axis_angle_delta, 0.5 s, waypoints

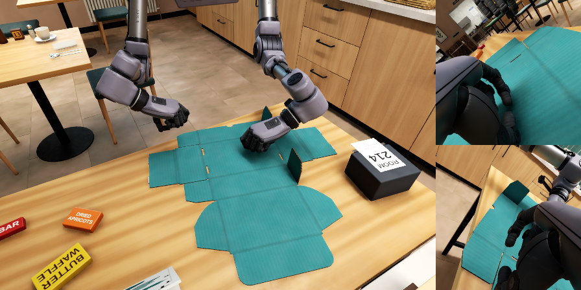R 466 -194 68, 0 17 -98, -1 98 17, 15, tips 16 25 109, 23 67 110, 5 43 75, -11 41 65, -27 37 60. L 563 33 5, 1 -29 -96, -1 96 -29, 1, tips 18 -36 107, 22 -61 109, 5 -44 74, -11 -40 66, -27 -38 60. Base. Camera 1144 -178 567, -74 13 -66, 20 98 -4

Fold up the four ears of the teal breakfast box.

right position: -0.1 -0.2 0.0; gripper: 1.5; thumb: 0.0 0.0 0.0; index: 0.0 0.1 0.0; middle: 0.0 0.0 -0.1; ring: 0.0 0.0 0.0; little: 0.0 0.0 0.0
left position: -0.3 -0.1 -1.1; rotation: -0.92 0.26 -0.30 1.4; gripper: 1.2; thumb: -0.6 1.2 0.4; index: 0.0 0.0 0.0; middle: 0.0 0.0 0.0; ring: 0.0 0.0 0.0; little: 0.0 0.0 0.0
base: 0.0 0.0 0.0
